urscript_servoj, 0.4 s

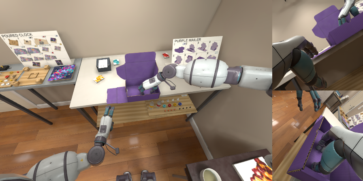R joints 85 52 -99 104 98 -36 -58, 603 -124 874, 20 3 -98, -6 100 2, 45, tips 21 25 153, 28 91 154, 6 91 155. L joints 15 54 -67 125 -70 -63 104, 438 142 836, 73 -8 -68, -67 7 -74, 92, tips 21 -2 153, 30 -115 155, 6 -114 154. Torso joints 541. Base. Head -4 53. Camera 135 -5 1512, 60 -4 -80, -7 -100 0
servoj([1.4766, 0.9141, -1.7214, 1.8205, 1.7135, -0.6306, -1.0047]) # right
rq_move(158) # right
set_thumb([0.021, 0.025, 0.153]) # right
set_index([0.028, 0.091, 0.154]) # right
set_middle([0.006, 0.091, 0.155]) # right
servoj([0.2540, 0.9415, -1.1684, 2.1887, -1.2271, -1.1067, 1.8153]) # left
rq_move(57) # left
set_thumb([0.021, -0.002, 0.153]) # left
set_index([0.030, -0.115, 0.155]) # left
set_middle([0.006, -0.114, 0.154]) # left
set_torso([0.541])
set_base([0.000, 0.000, 0.0000])
set_head([-0.0706, 0.9210])

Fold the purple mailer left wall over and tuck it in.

servoj([1.4694, 0.9265, -1.7362, 1.8449, 1.6717, -0.6216, -0.9803]) # right
set_thumb([0.022, 0.026, 0.153]) # right
set_index([0.030, 0.091, 0.154]) # right
servoj([0.2563, 0.9412, -1.1671, 2.1916, -1.2256, -1.1071, 1.8115]) # left
rq_move(58) # left
set_thumb([0.021, -0.002, 0.154]) # left
set_index([0.030, -0.114, 0.155]) # left
set_torso([0.540])
set_base([0.000, 0.000, -0.0002])
